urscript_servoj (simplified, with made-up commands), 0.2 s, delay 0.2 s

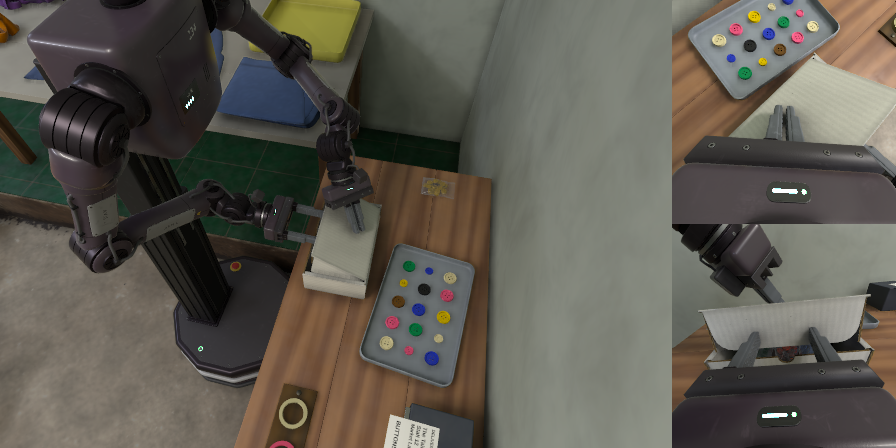R joints -18 13 -62 91 64 13 13, 373 -31 100, 100 2 -7, 2 -100 0, 70. L joints 28 30 -53 102 -45 -43 60, 477 -20 117, 39 -45 -80, -75 -66 0, 5. Torso joints 942. Base. Camera 568 -634 997, -14 56 -81, 97 23 0
right: servoj([-0.3115, 0.2297, -1.0861, 1.5868, 1.1169, 0.2303, 0.2197])
right: rq_move(92)
left: servoj([0.4861, 0.5153, -0.9262, 1.7869, -0.7929, -0.7516, 1.0508])
left: rq_move(244)
set_torso([0.942])
set_base([0.000, 0.000, 0.0000])

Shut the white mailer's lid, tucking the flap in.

right: servoj([-0.3274, 0.2348, -1.0930, 1.5902, 1.1262, 0.2457, 0.2198])
left: servoj([0.4723, 0.5164, -0.9493, 1.7668, -0.7526, -0.7461, 1.0161])
left: rq_move(237)
